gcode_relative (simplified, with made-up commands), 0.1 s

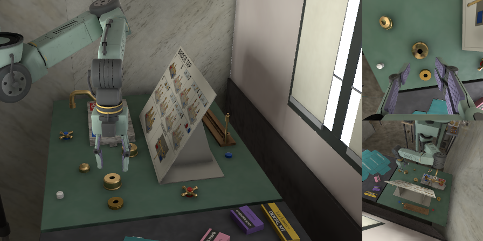R 487 -185 853, 0 1 -100, 98 -21 0, 53. Base. Camera 427 -1116 1456, 22 86 -46, 97 -24 2

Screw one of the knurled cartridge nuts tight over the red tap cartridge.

G91 G1 X-1.1 Y-16.9 Z-8.7 A-0.1 B-0.1 C5.3 S52.8
